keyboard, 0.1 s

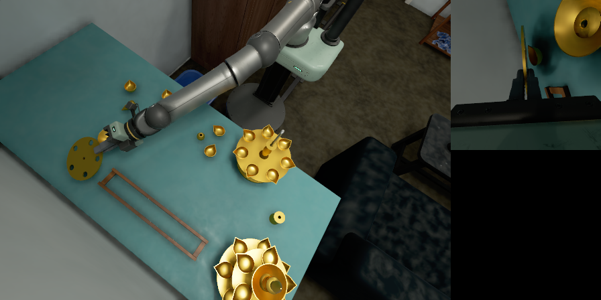R -289 724 283, -82 46 -35, 42 89 18, 4. Camera 808, 13 91 39, 99 -15 0

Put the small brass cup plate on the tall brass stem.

> d3 w2 x4
